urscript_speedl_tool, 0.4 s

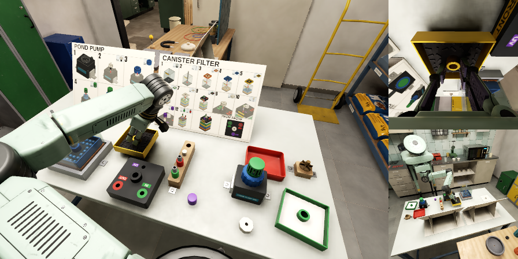R -216 486 477, -46 88 14, -29 0 -96, 29. Base. Head 0 44. Camera 557, 0 69 73, 100 0 0

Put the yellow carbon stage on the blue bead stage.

speedl(in_tool([-0.144, 0.019, -0.196, 0.00, 0.00, 0.00]), a=5)
rq_move(255)
set_base([0.000, 0.000, 0.000])
set_head([0.00, 0.00])
